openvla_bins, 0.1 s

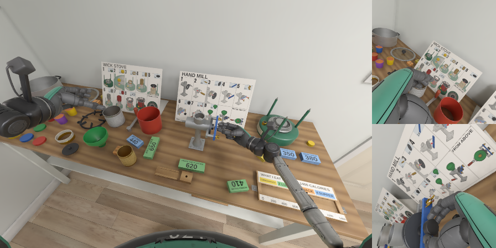R 160 19 665, -97 -19 17, 23 -37 90, 25, tips 15 26 125, 24 66 126, 6 66 126, -10 40 66, -22 39 60. L -303 -80 472, 58 -2 82, 71 51 -49, 96, tips 15 12 123, 21 -106 124, 4 -106 125, -13 -107 122, -28 -104 102. Base. Head 0 46. Camera 649, 0 -70 -72

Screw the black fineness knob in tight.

128 128 128 128 128 128 23 129 141 125 127 126 127 128 127 126 128 128 127 128 128 127 128 128 128 128 128 128 255 128 128 128 128 128 128 128 128 128 128 128 128 128 128 128 128 128 128 128 128
